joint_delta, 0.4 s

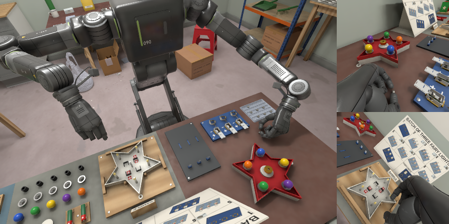R joints 78 88 -77 126 75 -54 23, 398 -328 952, 0 0 -100, 94 34 0, 17, tips 15 24 124, 15 69 125, 7 43 74, -10 40 66, -21 39 60. L joints 47 41 -40 56 101 -68 -29, 543 276 790, -29 -48 -83, -86 51 0, 3, tips 17 -34 106, 18 -60 108, 7 -43 74, -10 -41 65, -22 -39 59. Torso joints 280. Base. Camera 817 -205 1420, -65 20 -74, 37 93 -8

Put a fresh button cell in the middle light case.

R500500500500499500500500t500500500i500500500m500500500r500500500l500500500 L421589480693419693758499t500500500i500500500m500500500r500501500l500500500 B500500500
